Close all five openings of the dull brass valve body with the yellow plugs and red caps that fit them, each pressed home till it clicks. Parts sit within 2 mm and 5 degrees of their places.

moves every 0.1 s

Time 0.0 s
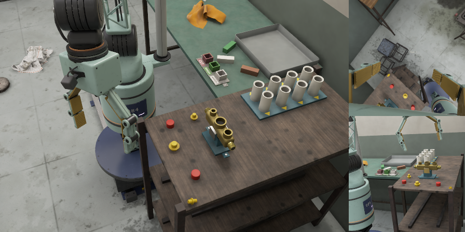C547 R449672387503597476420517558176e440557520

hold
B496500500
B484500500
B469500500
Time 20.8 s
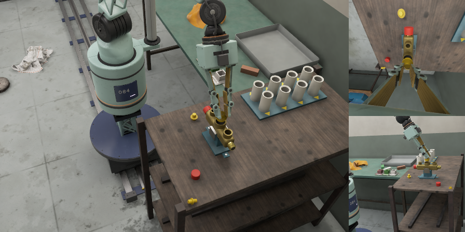C547 R539714449514586450596500526022e464563553

hold
hold
R499504500
R499507500
R500509500
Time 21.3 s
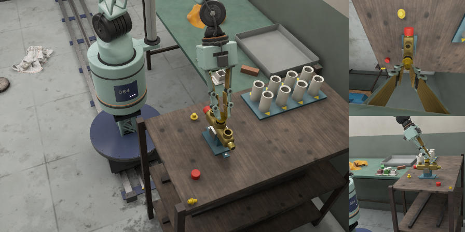C547 R538715449514586451596500526022e464563552

R500509500
R500510500
R500511500
R500511500
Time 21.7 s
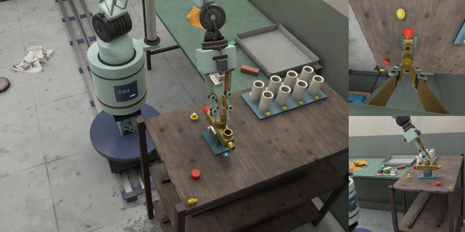C547 R538719449514586451596500526022e466564550

R500511500
R500513500501500500500
R500515500
hold
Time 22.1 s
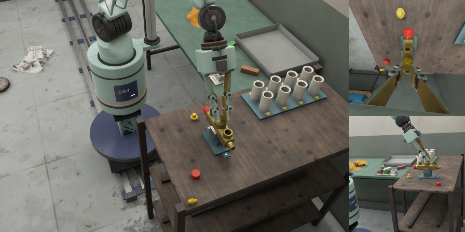C547 R538719449514585449596500526022e467564550

hold
R499507499
R500499499
R500498500
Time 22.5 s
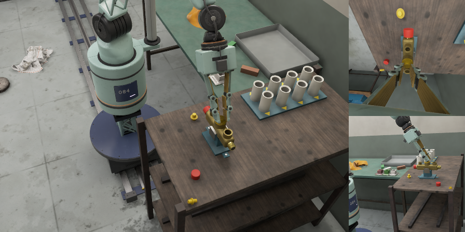C547 R538719449514585450596500527022e466564551

R500497500
hold
hold
R500500500
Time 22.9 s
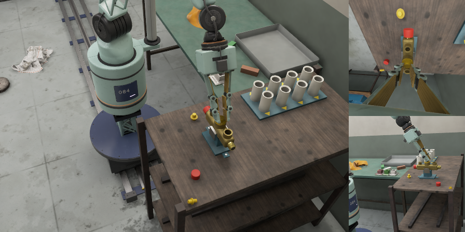C547 R538719449514586450596500527022e466564550

hold
hold
hold
R500500500500500500519
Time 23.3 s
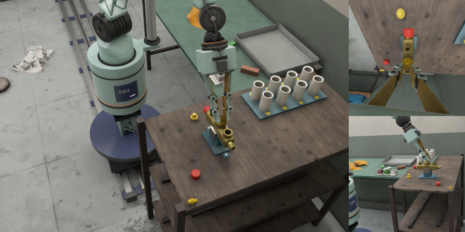C547 R538719449514586450596500526022e466564550

hold
hold
hold
hold
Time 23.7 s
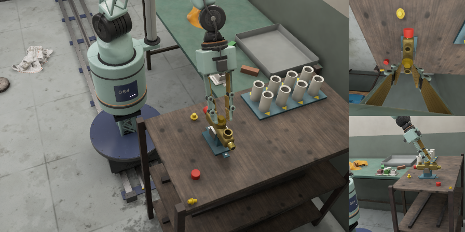C547 R538719449514586450596500527041e466564550

R498496504
R496490509
R490483517501501500500
R485480523
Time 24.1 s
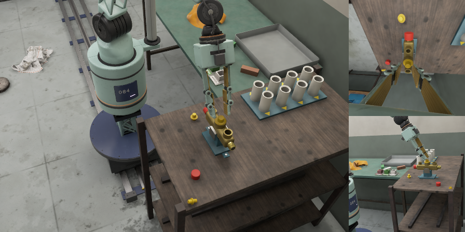C547 R536714454514586451597499526041e463562555

R475477526502500501500
R466477525
R458482521503500501500
R454487517503500501497
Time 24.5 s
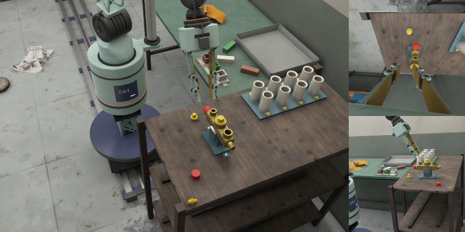C547 R521706464514587452596499527041e448557567

R452497513503500501500
R453507514503501502500
R468522519503501502500
R489533524503501502500
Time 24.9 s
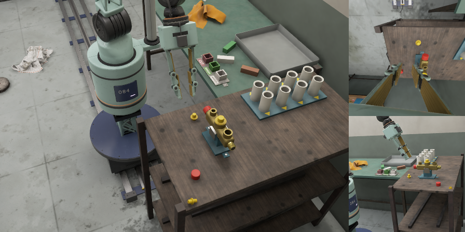C547 R505710471514588455596498527038e438554575

R508541525
R519542523503501502500
R523543519503500502500
R521543513503500501500
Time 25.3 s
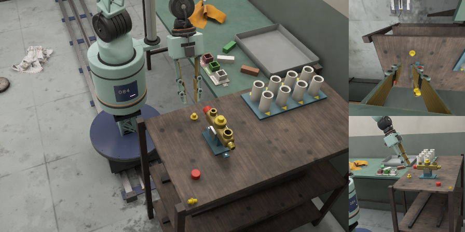C547 R513728480511589457597501526038e450557567

R515538507503500500500
R508531503
R504521500
R502513499
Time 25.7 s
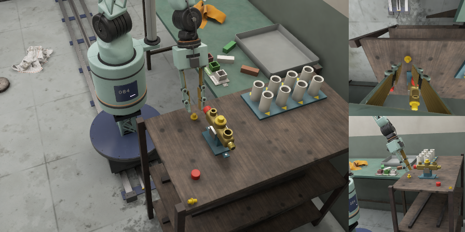C547 R517739481511590458597500526038e462561557

R500505499501499500500
hold
hold
hold
hold
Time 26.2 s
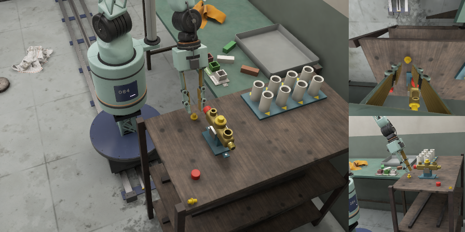C547 R517740480511591459596500526038e463562556

R500506499
R501511498
R501515497
R501514497
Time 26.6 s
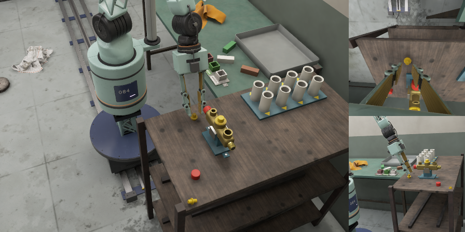C547 R517744480511591459596500526038e466563553

R501513497
R501510498
R500504499
hold
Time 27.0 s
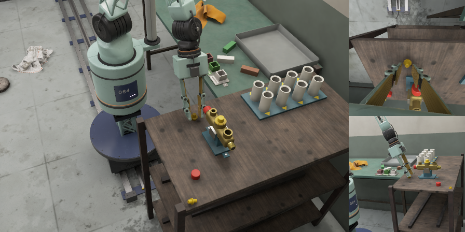C547 R517748479511591459596500526038e469565549

R500500500
R500500500500500500462
hold
hold
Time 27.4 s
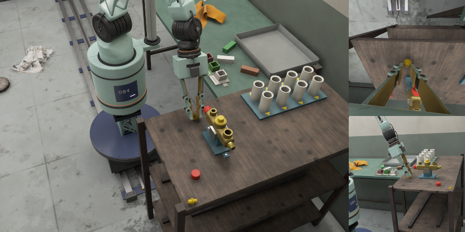C547 R517748479511591459596500526018e469565549

hold
hold
hold
hold
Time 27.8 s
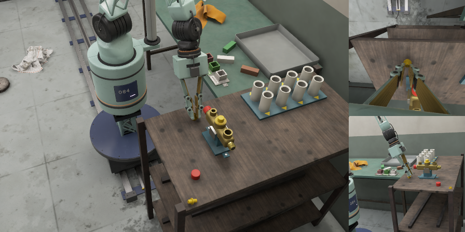C547 R517748479511591459596500526014e469565549

hold
R499497500
R497492499500501500500
R491485495500502500500
R486481488500502500500
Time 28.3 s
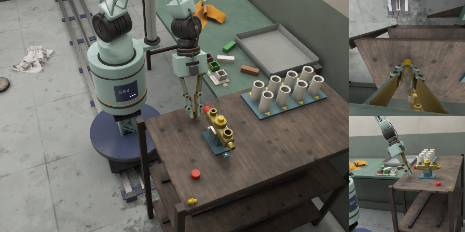C547 R515745478511591459597500525014e466564551

R480478478500503500500
R477477469500504500500
R476476462500505501500
R478476458499505501500
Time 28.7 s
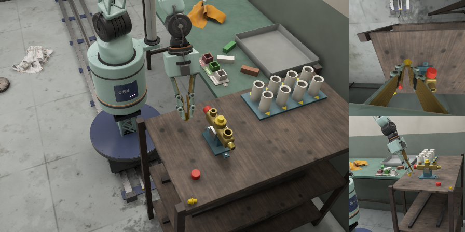C547 R506735466510591460598499521014e456561552

R482476455499505501500
R488474453498505501500
R500473452498504501500
R512473454498505502500
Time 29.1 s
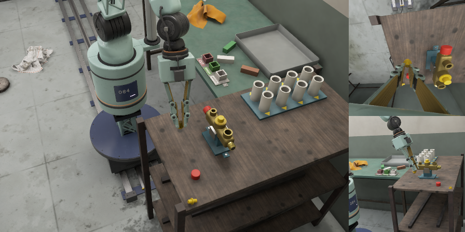C547 R501727450508591460599498515014e452561548

R527476462498505501500
R539479470498505501500
R547482480497504501500
R552486489498504500500
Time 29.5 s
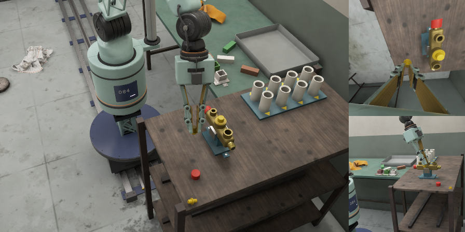C547 R516716434502591459600500507014e460565543

R554490497498503499500
R552493501499503499500
R545496504499503499500
R535500505
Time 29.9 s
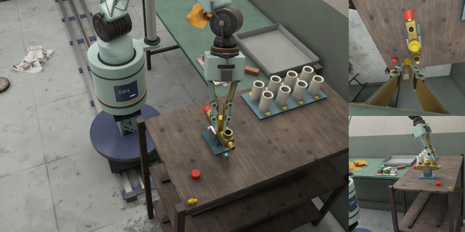C547 R537713434499591458600501501014e471569541

R523502504499501498500
R513504502
R506503501
hold
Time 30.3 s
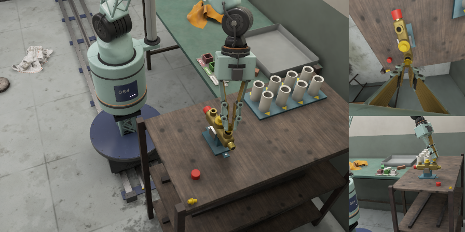C547 R544714435500590457600500500014e475570540

hold
hold
hold
hold
R500500501
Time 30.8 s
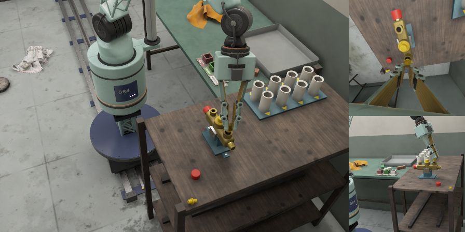C547 R544714435500591458600500500014e475570540

hold
hold
hold
R500504500
R500507500
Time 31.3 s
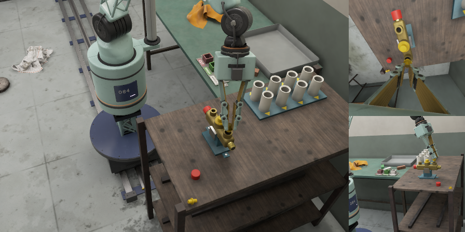C547 R544714436500591458600500500014e475570540

R500509500
R500508500
R500509500
R500510500
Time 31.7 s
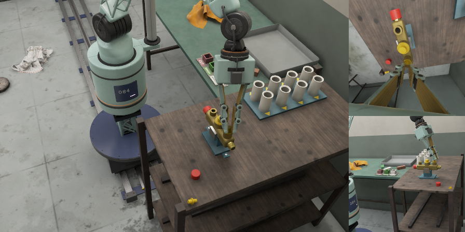C547 R544718435500591457600500500014e477571539

R500512500
R500514500
R500514500
R500514500
